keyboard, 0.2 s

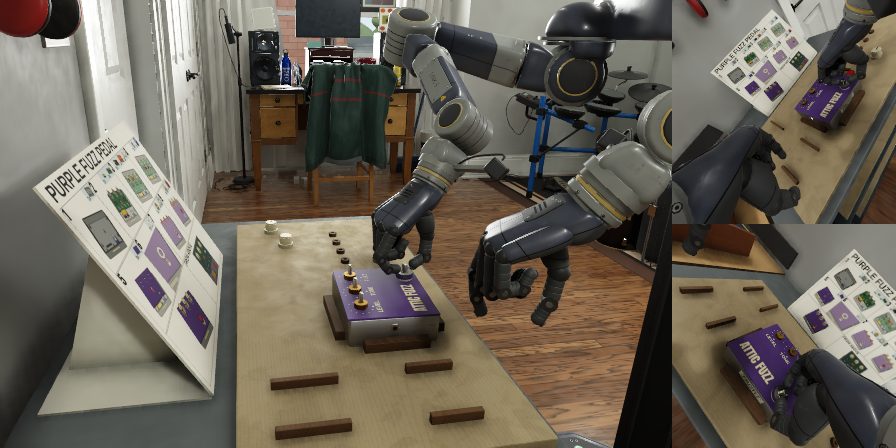R 106 338 722, 2 100 2, -87 3 -49, 7, tips 18 31 107, 18 63 108, 7 43 74, -10 40 66, -22 39 60. L 189 274 495, -2 100 1, 97 2 -25, 28, tips 15 -17 124, 15 -76 125, 6 -43 74, -10 -40 66, -21 -39 59. Base. Camera 405, 0 34 94, 100 -1 0

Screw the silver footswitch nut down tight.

R> d1 f1 q17 x1 L> x1
